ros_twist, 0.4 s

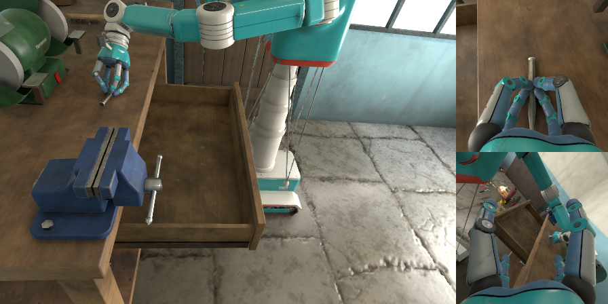R 380 -64 356, -23 95 -19, 97 23 0, 126, tips 0 -73 123, 72 0 123, 0 72 123, -72 0 123. L 627 405 177, 11 68 -73, 79 38 48, 11, tips 0 11 119, 6 0 118, 0 -13 121, -13 0 121. Camera 388 1107 609, -13 -73 -67, -99 7 12

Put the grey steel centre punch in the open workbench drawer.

right_twist: {linear: {x: 0.000, y: 0.000, z: 0.000}, angular: {x: 0.00, y: 0.00, z: 0.00}}
right_gripper: {position: 0.126}
right_thumb: {thumb_x: 0.000, thumb_y: 0.000, thumb_z: 0.000}
right_index: {index_x: 0.000, index_y: 0.000, index_z: 0.000}
right_middle: {middle_x: 0.000, middle_y: 0.000, middle_z: 0.000}
right_ring: {ring_x: 0.000, ring_y: 0.000, ring_z: 0.000}
left_twist: {linear: {x: 0.002, y: 0.000, z: 0.050}, angular: {x: 0.00, y: 0.00, z: 0.00}}
left_gripper: {position: 0.000}
left_thumb: {thumb_x: 0.000, thumb_y: 0.000, thumb_z: 0.000}
left_index: {index_x: 0.000, index_y: 0.000, index_z: 0.000}
left_middle: {middle_x: 0.000, middle_y: 0.000, middle_z: 0.000}
left_ring: {ring_x: 0.000, ring_y: 0.000, ring_z: 0.000}
